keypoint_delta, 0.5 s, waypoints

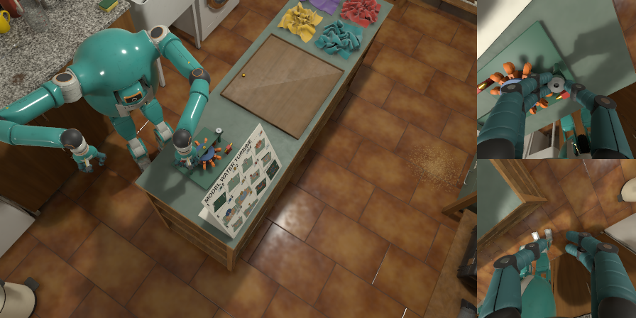R -571 1345 588, 1 100 -1, -90 0 -44, 28, tips 0 -23 145, 12 22 147, -12 22 147. L -186 1396 621, 0 100 0, -95 0 -30, 16, tips 0 19 145, 12 -14 146, -12 -15 146. Base. Camera 1520, 2 91 42, 100 -2 0

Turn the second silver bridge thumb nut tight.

R500500500504499503496499499t500500500i500500500m500500500 L500499500513500511487500488t500472486i500521490m500523490
